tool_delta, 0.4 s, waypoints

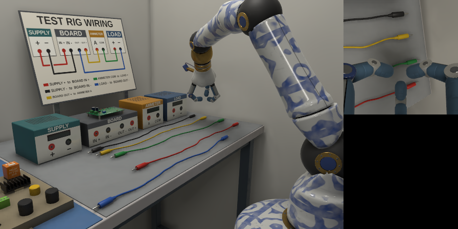R 132 219 1104, 14 87 48, 96 -24 15, 21, tips 0 -20 132, 15 9 131, -15 9 131. Base. Camera 323, 0 25 97, 100 0 0

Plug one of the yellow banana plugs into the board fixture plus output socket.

R514478578476495537505t500499501i502501502m497502502 B500500500
